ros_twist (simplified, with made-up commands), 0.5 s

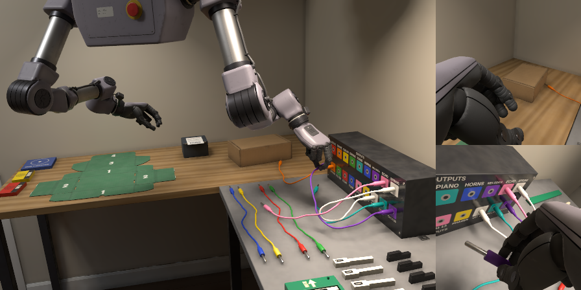R 210 -476 156, 8 -5 -100, -49 -87 0, 6, tips 15 39 122, 22 60 125, 5 58 124, -12 43 56, -28 40 51. L 258 131 253, 11 -66 -75, -97 8 -21, 22, tips 15 -28 124, 22 -65 125, 5 -66 125, -11 -40 66, -27 -38 59. Base. Camera -987 -615 596, 89 36 -29, 36 -93 -6

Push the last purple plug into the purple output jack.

right_twist: {linear: {x: -0.087, y: -0.127, z: -0.013}, angular: {x: 0.01, y: -0.01, z: -0.91}}
right_gripper: {position: 0.000}
right_thumb: {thumb_x: 0.000, thumb_y: 0.000, thumb_z: 0.000}
right_index: {index_x: 0.000, index_y: 0.000, index_z: 0.000}
right_middle: {middle_x: 0.000, middle_y: 0.000, middle_z: 0.000}
right_ring: {ring_x: 0.000, ring_y: 0.000, ring_z: 0.000}
right_little: {little_x: 0.000, little_y: 0.000, little_z: 0.000}
left_twist: {linear: {x: 0.000, y: 0.000, z: 0.000}, angular: {x: 0.00, y: 0.00, z: 0.00}}
left_gripper: {position: 0.022}
left_thumb: {thumb_x: 0.000, thumb_y: 0.000, thumb_z: 0.000}
left_index: {index_x: 0.000, index_y: 0.000, index_z: 0.000}
left_middle: {middle_x: 0.000, middle_y: 0.000, middle_z: 0.000}
left_ring: {ring_x: 0.000, ring_y: 0.000, ring_z: 0.000}
left_little: {little_x: 0.000, little_y: 0.000, little_z: 0.000}
cmd_vel: {linear: {x: 0.000, y: 0.000}, angular: {z: 0.000}}
